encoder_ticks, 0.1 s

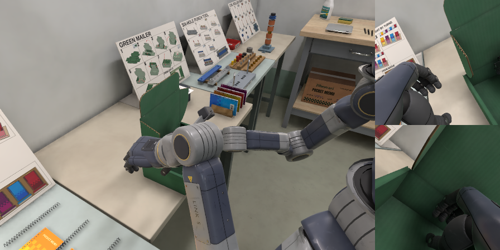R joints 8 32 -56 95 -22 -66 51, 574 11 832, 48 4 -88, 87 8 48, 29, tips 15 24 124, 21 69 126, 4 69 125, -13 70 121, -28 72 109. L joints 38 48 -40 116 32 -99 34, 512 182 957, 18 -20 -96, -98 -6 -18, 47, tips 15 -16 124, 21 -77 125, 4 -77 125, -12 -78 121, -27 -80 110. Torso joints 475. Base. Camera 211 515 1402, 42 -69 -59, -86 -52 0
2144,2407,1408,3129,1802,1295,2623,29,15,24,124,21,69,126,4,69,125,-13,70,121,-28,72,109,2476,2599,1596,3372,2413,923,2431,47,15,-16,124,21,-77,125,4,-77,125,-12,-78,121,-27,-80,110,475,0,0,2048

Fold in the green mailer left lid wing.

2141,2449,1413,3075,1828,1325,2638,30,15,24,125,21,69,126,4,69,126,-13,70,121,-28,72,109,2470,2635,1533,3405,2332,875,2450,47,15,-16,124,21,-77,125,4,-77,125,-12,-78,121,-27,-80,110,475,0,0,2048
